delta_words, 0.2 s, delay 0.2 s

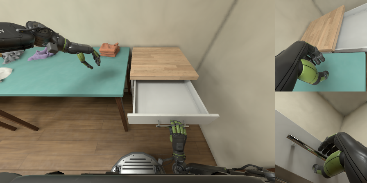R 210 559 230, 0 14 99, 0 -99 14, 37, tips 15 21 125, 21 74 125, 4 72 125, -13 73 122, -28 75 109. L -240 281 453, 17 98 11, -80 20 -57, 25, tips 15 -27 125, 21 -67 125, 4 -67 125, -13 -67 122, -28 -69 109. Base. Head 0 48. Camera 1257, 0 74 67, 100 0 0

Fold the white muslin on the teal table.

R right 2 up 4 near 26 tipaway 0t500500500i500500500m500500500r500500500l500500500 L right 0 open 1t500500500i500499500m500500500r500500500l500500500 B500500500 E501500
